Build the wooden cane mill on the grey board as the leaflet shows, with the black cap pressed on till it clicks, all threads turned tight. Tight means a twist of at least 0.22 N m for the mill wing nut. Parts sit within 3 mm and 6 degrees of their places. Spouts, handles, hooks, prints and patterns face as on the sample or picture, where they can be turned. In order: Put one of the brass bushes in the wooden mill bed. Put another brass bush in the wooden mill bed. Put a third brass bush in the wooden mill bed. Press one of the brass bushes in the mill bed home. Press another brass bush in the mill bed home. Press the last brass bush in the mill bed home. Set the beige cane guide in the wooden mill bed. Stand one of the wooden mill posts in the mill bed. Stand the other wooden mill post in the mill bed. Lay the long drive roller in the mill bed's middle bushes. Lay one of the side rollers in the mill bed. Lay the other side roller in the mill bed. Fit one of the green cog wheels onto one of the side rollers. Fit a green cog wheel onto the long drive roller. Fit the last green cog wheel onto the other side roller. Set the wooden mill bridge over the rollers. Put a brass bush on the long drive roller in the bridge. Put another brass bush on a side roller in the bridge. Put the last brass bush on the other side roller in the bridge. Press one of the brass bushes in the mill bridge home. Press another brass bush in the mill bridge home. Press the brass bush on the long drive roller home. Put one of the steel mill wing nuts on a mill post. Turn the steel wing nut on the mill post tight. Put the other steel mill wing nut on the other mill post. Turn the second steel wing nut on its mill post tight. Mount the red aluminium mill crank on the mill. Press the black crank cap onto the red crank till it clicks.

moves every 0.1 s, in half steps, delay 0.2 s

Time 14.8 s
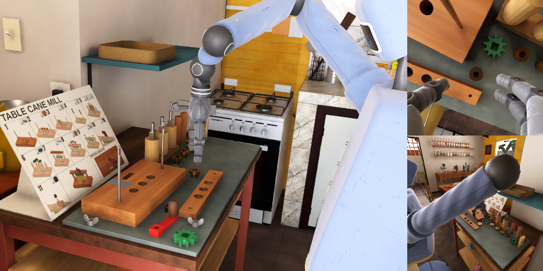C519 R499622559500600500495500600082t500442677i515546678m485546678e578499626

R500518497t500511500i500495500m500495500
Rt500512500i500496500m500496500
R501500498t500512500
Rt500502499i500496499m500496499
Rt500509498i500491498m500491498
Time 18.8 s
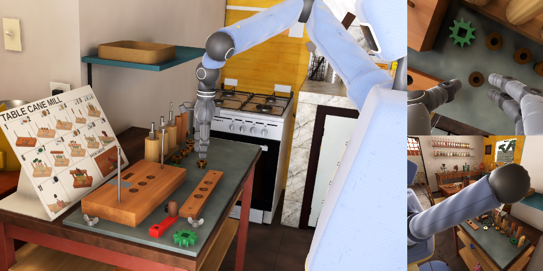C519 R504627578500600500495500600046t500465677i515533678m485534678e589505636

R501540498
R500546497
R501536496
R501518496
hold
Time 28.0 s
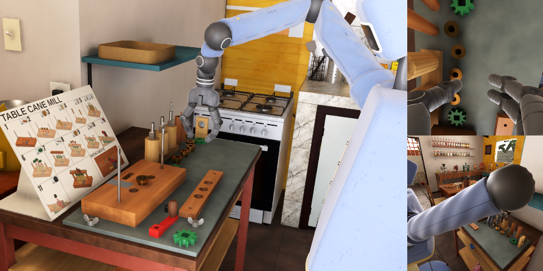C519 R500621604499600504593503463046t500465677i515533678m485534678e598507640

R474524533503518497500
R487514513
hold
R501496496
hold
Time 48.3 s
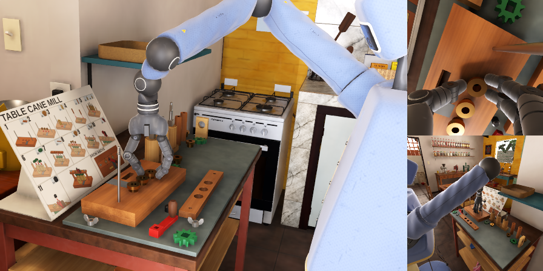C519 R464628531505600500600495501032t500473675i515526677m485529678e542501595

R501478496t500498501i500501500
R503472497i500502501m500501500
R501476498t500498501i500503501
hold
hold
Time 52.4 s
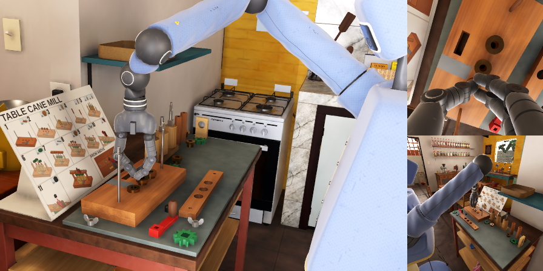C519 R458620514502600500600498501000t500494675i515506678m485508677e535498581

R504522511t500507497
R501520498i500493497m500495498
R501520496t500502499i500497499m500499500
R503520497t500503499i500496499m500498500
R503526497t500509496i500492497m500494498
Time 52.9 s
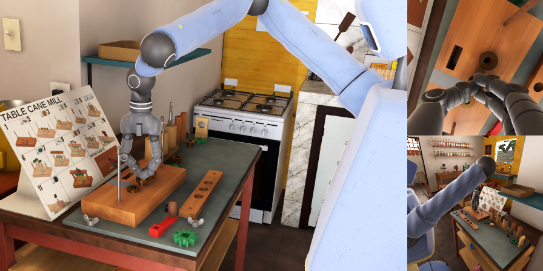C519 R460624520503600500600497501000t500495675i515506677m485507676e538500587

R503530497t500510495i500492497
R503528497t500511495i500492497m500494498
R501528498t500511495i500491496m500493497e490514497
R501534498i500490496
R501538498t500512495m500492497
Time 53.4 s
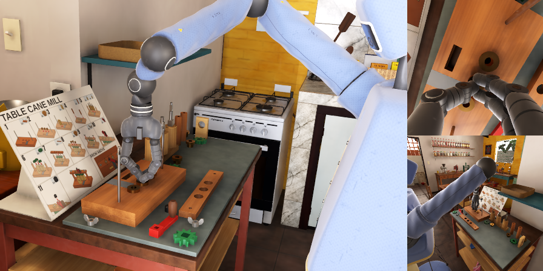C519 R460627520502600500600498501000t500496674i515505677m485506676e537501588

Rt500512494i500489496m500492496
Rt500512494i500488496m500491496
Rt500513494
Ri500487496m500490496
R504534498t500514493i500487495
R504518498t500515493i500486495m500489496
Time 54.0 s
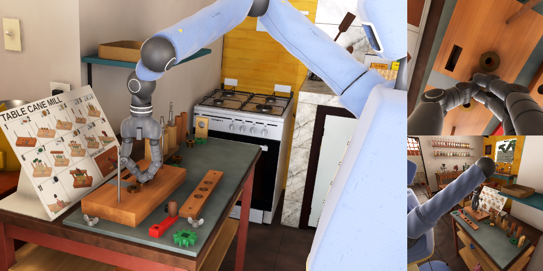C519 R460627520502600500600498501000t500497673i515505676m485506676e536501587

R504498498
R506476502t500516492i500485494m500488495
R508458512t500517490
R519458534t500518490i500484493m500487494
R525474551t500519489i500484492m500487493
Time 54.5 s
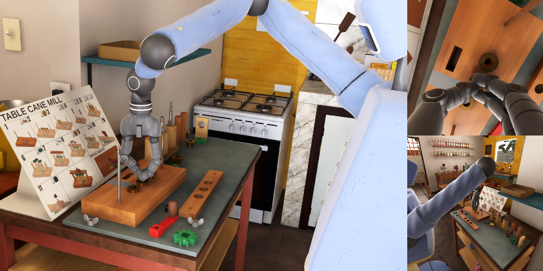C519 R460624520503600500600497501000t500496674i515505677m485506676e538500587

R519500546i500483492m500486493
R512518530t500520488i500483491e506506518
R504524511m500486493
R501520498t500518490i500485492m500487494
R503522497t500512493i500490495m500492496
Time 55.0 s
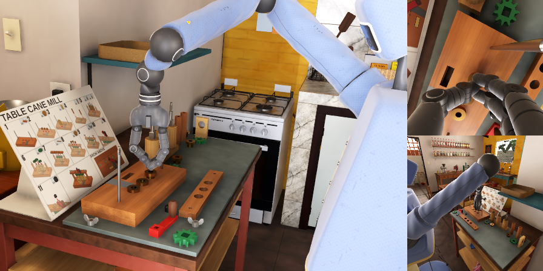C519 R465622531503600500600497501000t500497674i515504677m485505676e545497595

R501520498t500506496i500494497m500497498
R503526500
R501528498t500508496i500493497m500495498
R501526498t500510496i500493498
R501528498t500510496i500492498m500494498
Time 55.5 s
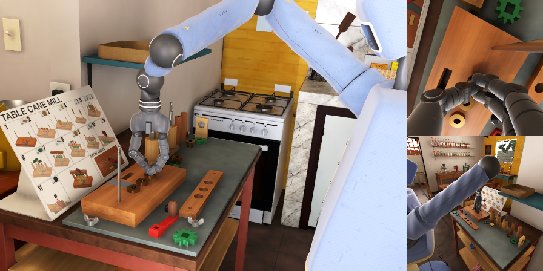C519 R465626531502600500600498501000t500495674i515504676m485506675e544500596

R501532498t500511496i500490497m500493498
R501536498t500511495m500492497
Rt500512495i500489496m500491497
Ri500488496
R503536500t500513494m500490496
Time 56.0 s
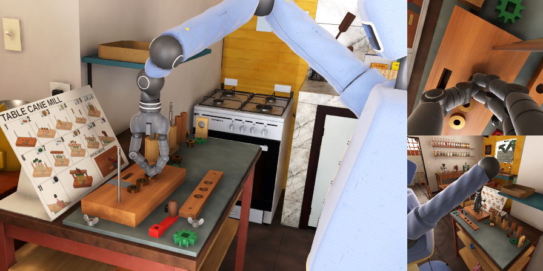C519 R465627531502600500600498501000t500497673i515505676m485506676e543501596

Ri500487496
R503532500t500513494
R503514500t500505497i500495498m500497498
R506490499501500498500t500489501i500510501m500510501
R524472502502504501500t500477503i500520502m500518502
R548456501503508505500t500480503i500517502m500518503e541466515
R573454508508512509500t500486502i500513502
R589464518510518510500
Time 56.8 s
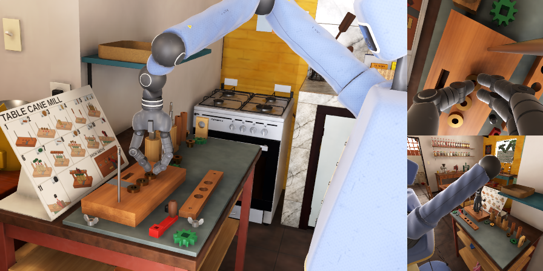C519 R468624532502600501600498499013t500482675i515517677m485518677e545499597

R592472536508524509500i500503500
R585478553505530509500e578484556
R570482572502538507500e581494563
R556484589499544504500e582508571
R538488600496544502500e576518572
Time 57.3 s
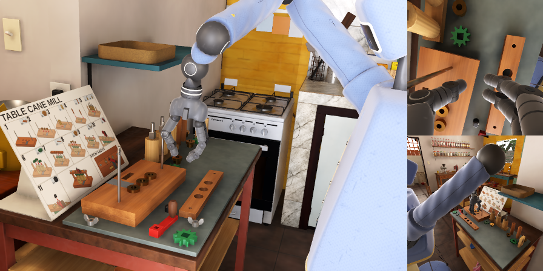C519 R491615543492599509597510477029t500473677i515525678m485525678e565490608

R526492608494546501500e576524569
R517492609494548501500e571528562
R513490611496548502500e566528556
R510488611497546500500e562526550
R510488608497546500500e556526542
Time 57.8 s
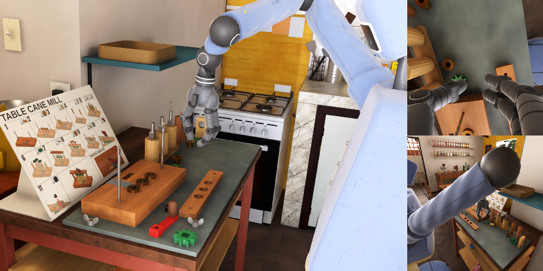C519 R499613572493600507577509437030t500473677i515525678m485525678e587494627

R509490610497546500500e552528537
R508490612497546500500e548526533
R509490610497546500500e540526530
R509490610498546499500e535524526
R508490612498546499500e529522521
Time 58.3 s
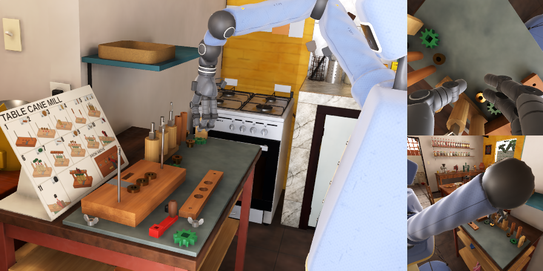C519 R501610603495600504543506410030t500473677i515525678m485525678e603501639

R508490612498546499500e526498503
R507490609498546499500e520492498
R506490607498546499500e511506506
R506492607498546499500e503516513
R505496602500542497500e496518512
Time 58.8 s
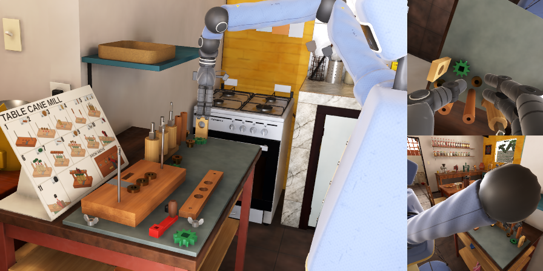C519 R503608634498600501500501400030t500473677i515525678m485525678e612504642

R505504576501532498500e491520511
R502512548501522498500e492520509
R502510522503512500500e491512505
hold
R500496497
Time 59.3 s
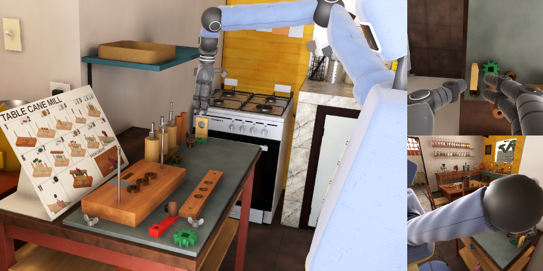C519 R504610656500600499469500405030t500473677i515525678m485525678e613508645

hold
hold
hold
R499512494498498499500
R499526494
R500536497500498500500
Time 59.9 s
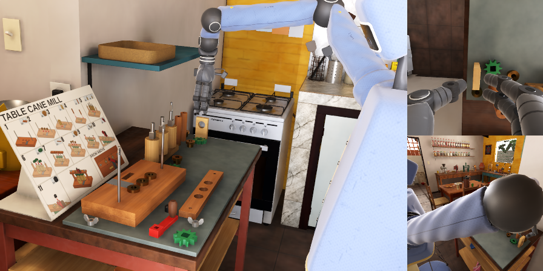C519 R504611656500600501468501405030t500473677i515525678m485525678e613508645

R500536497
R503530497
R501520496
R501508496
hold
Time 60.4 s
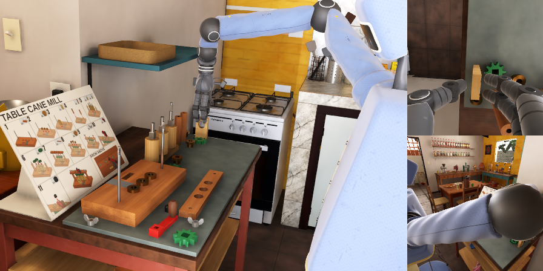C519 R504620656501600500470500405030t500473677i515525678m485525678e611513648

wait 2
R500498497
Rt500504500i500496500m500495500
Rt500505500i500495500
Rt500505500m500495500
Rt500505500i500495500m500495500
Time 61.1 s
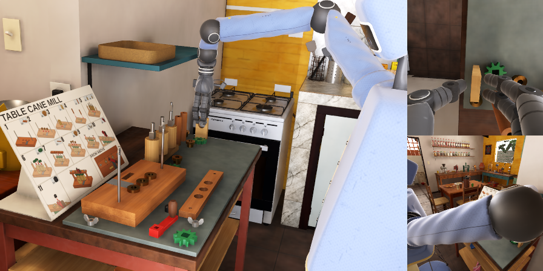C519 R504621656500600500470500405028t500474676i515525678m485524678e611514648

Rt500505500i500495500m500495500
Rt500505500i500495500m500494500
Rt500505500i500495500m500494500
Rt500505498i500497499m500496498
Rt500514494i500490496m500489495
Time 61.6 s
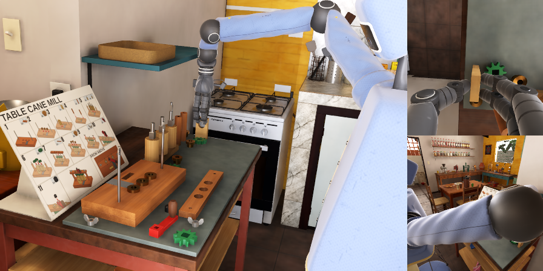C519 R504621656500600500470500405014t500481677i515518678m485517679e611514648

Rt500523488i500483492m500483491
R500494497t500524487i500481491m500481491
R501476496t500525488i500480492m500480492
R500458490500498500500t500524489m500480492e499482489
R497450462500488500500e497474485
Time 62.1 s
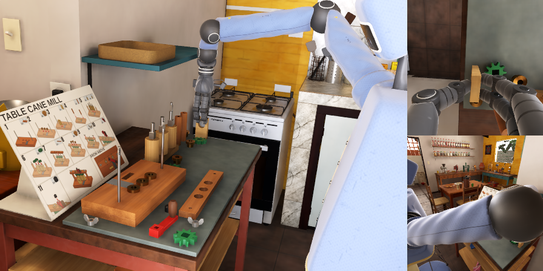C519 R504621656501600500470500405010t500484676i515516678m485516678e611514648

R492448430500480500500e495472483
R490452407500474500500e492470481
R488458397500470500500e486472479
R486462393500470500500e482474478
R486466393500470500500e479474478
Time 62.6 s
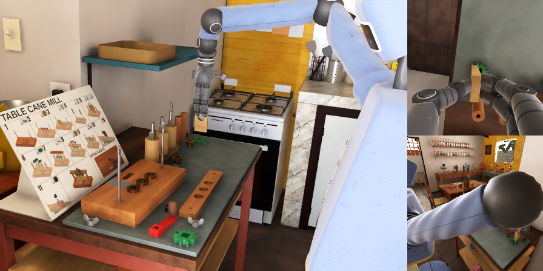C519 R503610643500600500483500402010t500484676i515516678m485516678e611506644

R484470392497470500500e475476477
R483472391497470500500e470478476
R481474390497468500500e466480475
R482474388497468500500e465478474
R484474389496470499500e464478471
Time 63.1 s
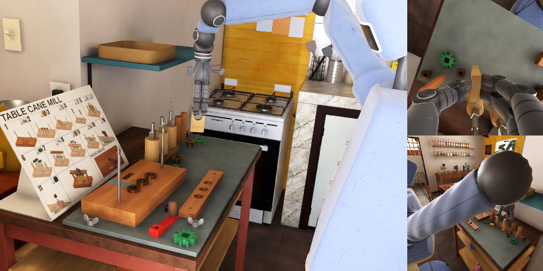C519 R499601614500600500512500401010t500484676i515516678m485516678e605497636

R483474391496470499500e464478468
R484474389497470500500
R483474391497470500500
R480474388497468500500e456480462
R478476390497468500500e456478456
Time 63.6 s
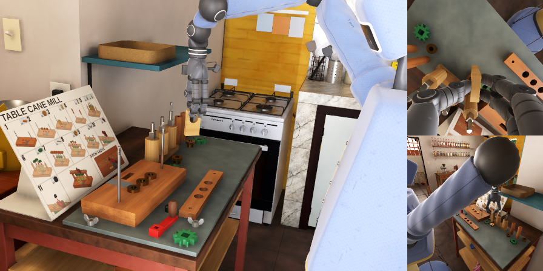C519 R494595585500600499540499408010t500484676i515516678m485516678e595489626

R473480391499468502500e451480455
R466484396499468502500e447486454
R458492399496468502500e439492451
R449500405497468503500e435496450
R436508417499470504500e429502448
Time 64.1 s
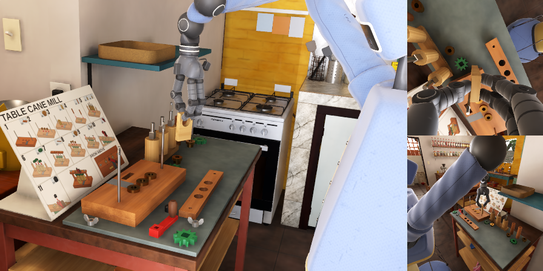C519 R487590555500600498566499425010t500484676i515516678m485516678e582483612

R426520430499470504500e425510447
R415534447500470503500e421520449
R409542463499472504500e422526453
R408548474501474506500
R416552486501478506500
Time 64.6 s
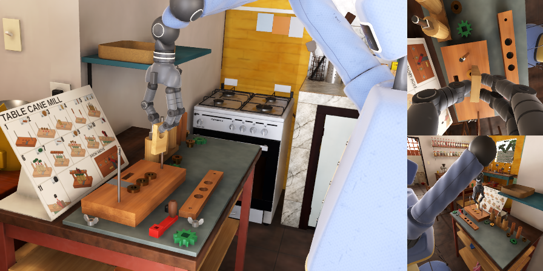C519 R469594534499600498585499447010t500484676i515516678m485516678e562483596

R437548493502484504500
R460540499502490504500
R482520501
hold
Rt500523489i500479491
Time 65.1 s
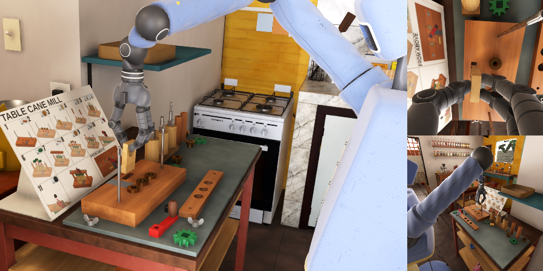C519 R449608530498600498593501464010t500484676i515516678m485516678e546490586

hold
hold
R507502498501500506500
R514506498500500513500
R518504499500500516500
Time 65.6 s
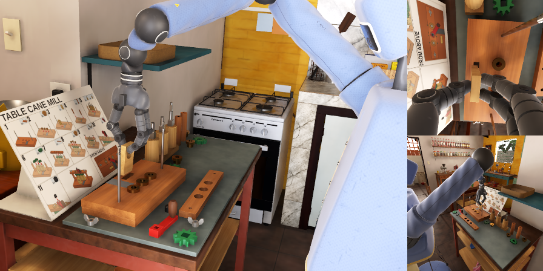C519 R449608530497600498593502464010t500484676i515516678m485516678e545491586

R518504499502500517500
R517508498502502517500
R517508498499502517500
R511506499498500512500
R507502501
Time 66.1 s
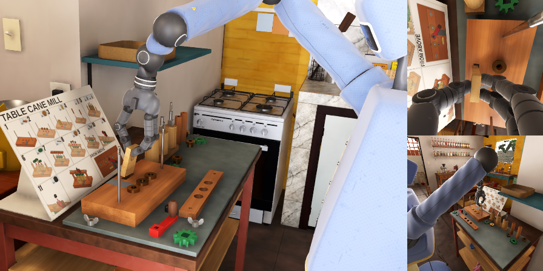C519 R453611531483599499592516464010t500484676i515516678m485516678e552491595

R507500498
R507498498500500497500
R496498502497500487500
R485500503495498478500e469510475
R476502501497498472500
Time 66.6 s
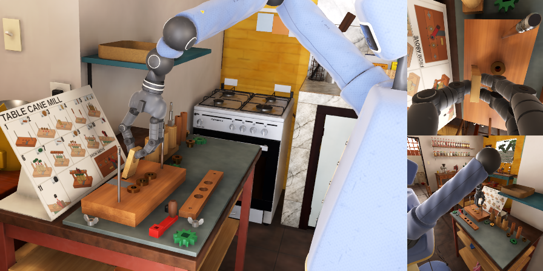C519 R455612531478598498591519464010t500484676i515516678m485516678e554492599

R474502500500498472500
R480504496503498477500
R488504493507500485500
R493506492506500492500
R495508493
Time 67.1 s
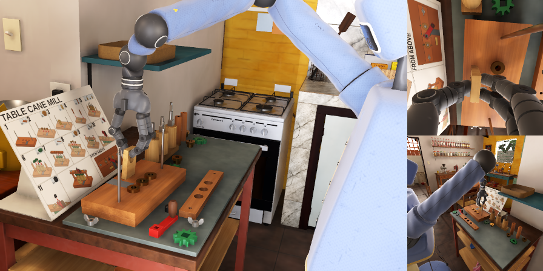C519 R450612532501600496594498465010t500484676i515516678m485516678e544493587

R498508499
hold
hold
R500510497
R500514497
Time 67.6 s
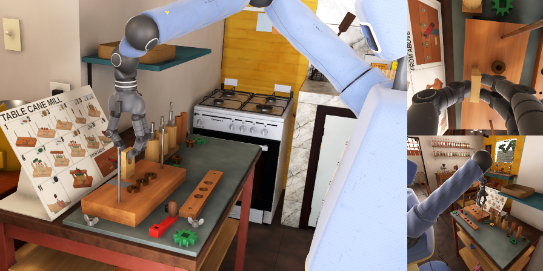C519 R449613531505600498594495465010t500484676i515516678m485516678e541493582

R501518498
R503522497
R503522497
R500518497
R500514497
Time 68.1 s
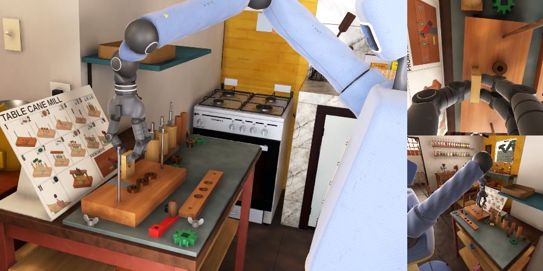C519 R449616531505600498594495465010t500484676i515516678m485516678e539495583

hold
hold
R500498497
Rt500524489i500481492
hold
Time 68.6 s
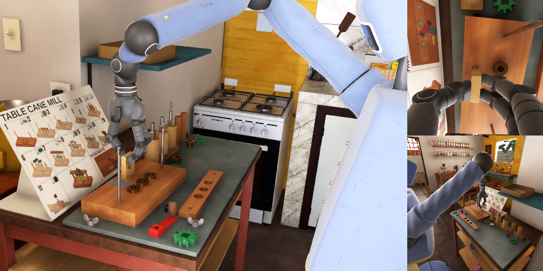C519 R449617531505600498594495465009t500484676i515516678m485516678e539496583

hold
R503496497500500500500
hold
R500498497
hold
hold
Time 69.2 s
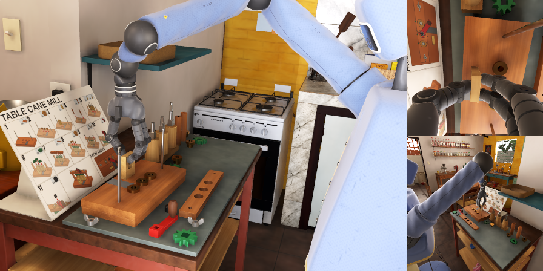C519 R448617531505600498594495465010t500484676i515516678m485516678e539495583

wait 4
Rt500515493i500488495m500487495
Rt500503499i500498499m500498499
Rt500499500i500501500m500501500
Rt500498500i500502500m500502500
Rt500497500i500503500m500503500
Rt500494500i500506500m500506500
Rt500486500i500513500m500513500
Ri500511500
hold
hold
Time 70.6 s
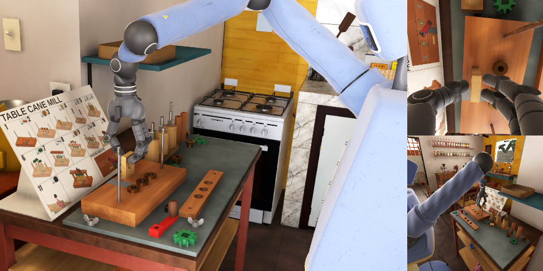C519 R448617531505600498594495465027t500475676i515525678m485524678e539495583

R503492497
R501482498502500501500
R501468506502502501500
R501450518502504501500
R500440541505508504500
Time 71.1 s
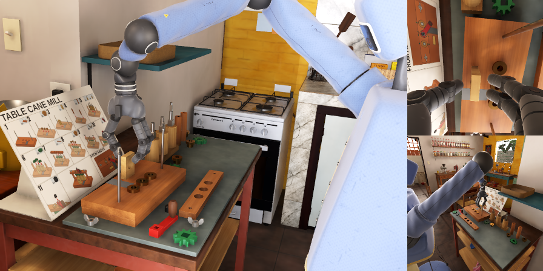C519 R448615531505600499594495465042t500467676i515532678m485532678e540494583

R503436569508514506500
R514440588509518508500e551468526
R529450595511520512500e564470542
R544460595511522514500e576474556
R562474589512520517500e584480568
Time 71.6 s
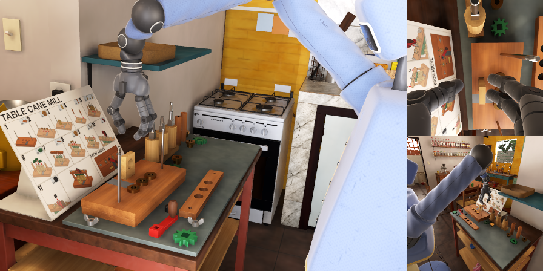C519 R449600546500600503590501456042t500467676i515532678m485532678e550487587

R572490579509518518500e589490574
R577500570506518515500e589500574
R575508563504516514500e583508572
R573512562503514513500e583514572
R571516565500514510500e583522572
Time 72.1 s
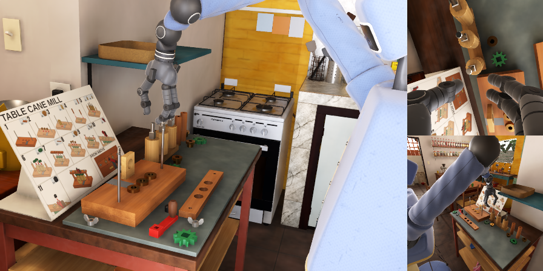C519 R466595571485598512578519441042t500467676i515532678m485532678e575482606

R569518577497514510500e591530576
R566520587494516511500e596538578
R557520598492516509500e593548575
R540518604492512507500e580556570
R517514609493508502500e556578574
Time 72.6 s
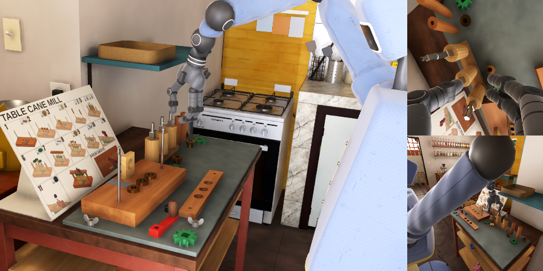C519 R485600592476596513566527430042t500467676i515532678m485532678e600488627

R496510610493504499500e532574562
R477510608494502498500e510550536
R470510591495498496500e491530518
R471516564e480528515
R480514538500498497500e480530515
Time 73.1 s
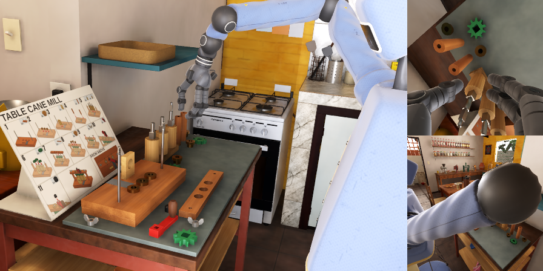C519 R487605622474596507561522424042t500467676i515532678m485532678e614504643

R490508515
R499500502502500501500
hold
hold
hold
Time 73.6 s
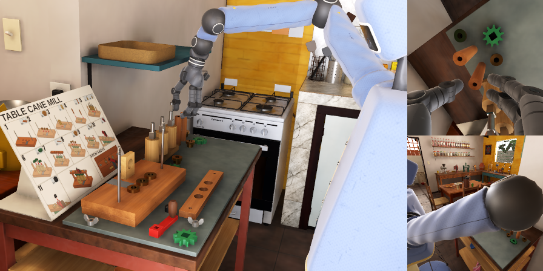C519 R483608633476597504563519424042t500467676i515532678m485532678e611509645

hold
R498496496
hold
hold
hold
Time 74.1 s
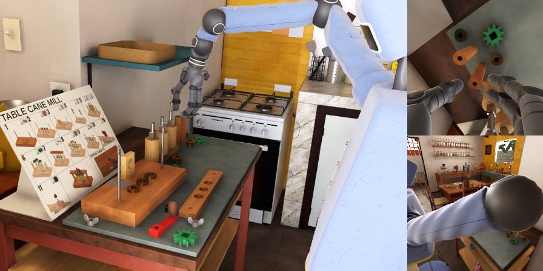C519 R482608633476597505562519424042t500467676i515532678m485532678e611509645

R497512497
R493528499500498500500
R492536501
R494534501
R496530499
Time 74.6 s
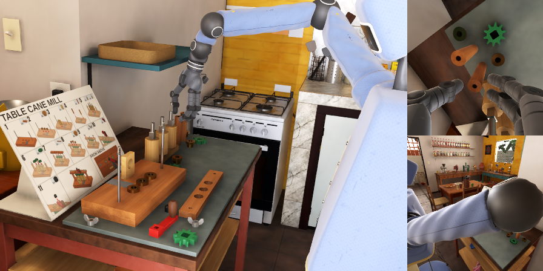C519 R481612633476597504563519425042t500467676i515532678m485532678e609510646

R497520497
R498508496
hold
hold
R501498498
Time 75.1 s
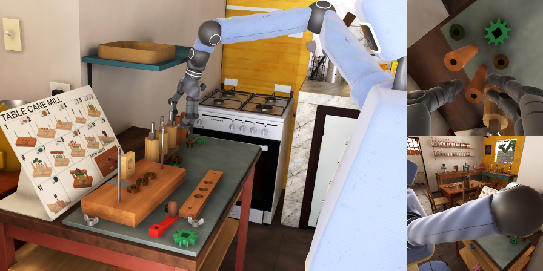C519 R480619633476597504563519425042t500467676i515532678m485532678e607514647

hold
hold
hold
R501496498
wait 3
Rt500507501i500491500m500491500
Rt500511501i500488500m500487500
Rt500512500i500488500m500487500
Rt500503499i500498499m500497499
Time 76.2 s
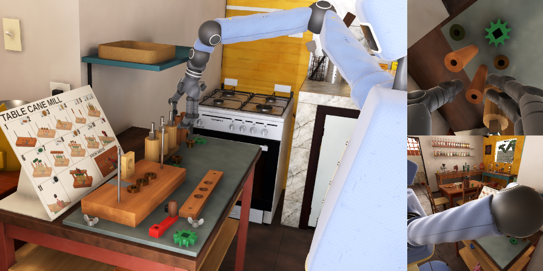C519 R480619633476597504563519425039t500469676i515530678m485530679e607514648

Rt500511496i500492497m500491497
Rt500519492i500485495m500485494
Rt500525489i500480493m500480492
hold
R500490497t500520491i500483493m500482493
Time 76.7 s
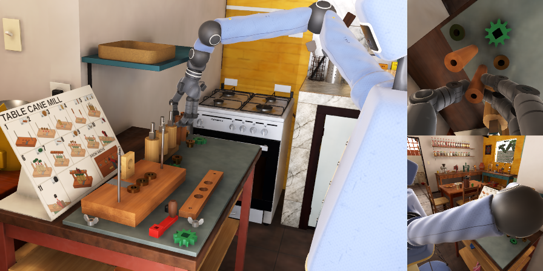C519 R480619633476597504563519425016t500480676i515519677m485519678e607514648

R500480497t500522490i500480492m500480492e501490496
R500470497
R500464497
R500470497
R500484497
